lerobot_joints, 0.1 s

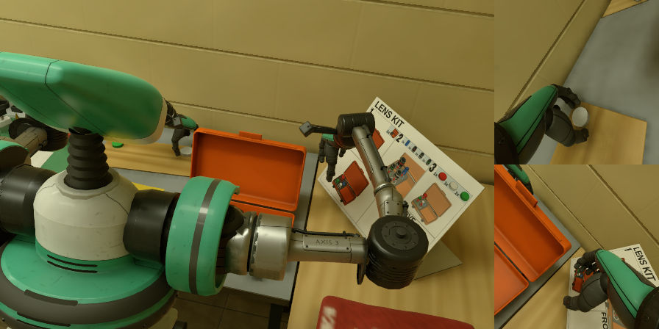R joints 94 87 -77 107 89 -60 6, 515 -386 187, 0 0 -100, 97 26 0, 60, tips 15 9 125, 21 84 125, 4 84 125, -12 85 122, -27 87 109. L joints 91 14 -97 44 97 -42 -9, 707 49 24, -2 0 -100, -80 60 2, 51, tips 15 -15 124, 24 -81 125, 6 -81 125, -10 -40 66, -21 -39 59. Torso joints 205. Base. Camera -520 -369 950, 78 14 -60, 22 -98 5
{"right_j1.pos": 93.9, "right_j2.pos": 87.3, "right_j3.pos": -76.9, "right_j4.pos": 107.2, "right_j5.pos": 88.6, "right_j6.pos": -60.1, "right_j7.pos": 5.6, "right_grip.pos": 63, "right_thumb_x.pos": 15.1, "right_thumb_y.pos": 9.3, "right_thumb_z.pos": 124.6, "right_index_x.pos": 20.8, "right_index_y.pos": 84.2, "right_index_z.pos": 125.4, "right_middle_x.pos": 4.0, "right_middle_y.pos": 84.5, "right_middle_z.pos": 125.2, "right_ring_x.pos": -12.3, "right_ring_y.pos": 84.8, "right_ring_z.pos": 121.6, "right_little_x.pos": -27.4, "right_little_y.pos": 86.7, "right_little_z.pos": 109.3, "left_j1.pos": 91.1, "left_j2.pos": 13.7, "left_j3.pos": -97.2, "left_j4.pos": 44.1, "left_j5.pos": 96.5, "left_j6.pos": -41.6, "left_j7.pos": -8.9, "left_grip.pos": 53, "left_thumb_x.pos": 15.2, "left_thumb_y.pos": -14.8, "left_thumb_z.pos": 124.3, "left_index_x.pos": 23.8, "left_index_y.pos": -80.6, "left_index_z.pos": 125.3, "left_middle_x.pos": 6.5, "left_middle_y.pos": -81.0, "left_middle_z.pos": 124.8, "left_ring_x.pos": -10.3, "left_ring_y.pos": -39.9, "left_ring_z.pos": 65.7, "left_little_x.pos": -21.1, "left_little_y.pos": -38.9, "left_little_z.pos": 59.5, "t1.pos": 205.1, "forward.pos": 0.0, "left.pos": 0.0, "turn_left.pos": 0.0}

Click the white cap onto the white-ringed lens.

{"right_j1.pos": 93.9, "right_j2.pos": 87.2, "right_j3.pos": -76.9, "right_j4.pos": 107.1, "right_j5.pos": 88.5, "right_j6.pos": -60.1, "right_j7.pos": 5.6, "right_grip.pos": 63, "right_thumb_x.pos": 15.2, "right_thumb_y.pos": 9.3, "right_thumb_z.pos": 124.7, "right_index_x.pos": 20.8, "right_index_y.pos": 84.4, "right_index_z.pos": 125.4, "right_middle_x.pos": 4.0, "right_middle_y.pos": 84.7, "right_middle_z.pos": 125.2, "right_ring_x.pos": -12.3, "right_ring_y.pos": 84.6, "right_ring_z.pos": 121.6, "right_little_x.pos": -27.9, "right_little_y.pos": 86.9, "right_little_z.pos": 108.7, "left_j1.pos": 90.1, "left_j2.pos": 12.9, "left_j3.pos": -96.8, "left_j4.pos": 42.4, "left_j5.pos": 96.6, "left_j6.pos": -41.1, "left_j7.pos": -10.0, "left_grip.pos": 49, "left_thumb_x.pos": 15.3, "left_thumb_y.pos": -15.2, "left_thumb_z.pos": 124.3, "left_index_x.pos": 23.8, "left_index_y.pos": -79.4, "left_index_z.pos": 125.3, "left_middle_x.pos": 6.4, "left_middle_y.pos": -80.4, "left_middle_z.pos": 125.2, "left_ring_x.pos": -10.4, "left_ring_y.pos": -40.1, "left_ring_z.pos": 65.4, "left_little_x.pos": -21.6, "left_little_y.pos": -39.7, "left_little_z.pos": 59.0, "t1.pos": 205.1, "forward.pos": -0.1, "left.pos": 0.0, "turn_left.pos": 0.0}
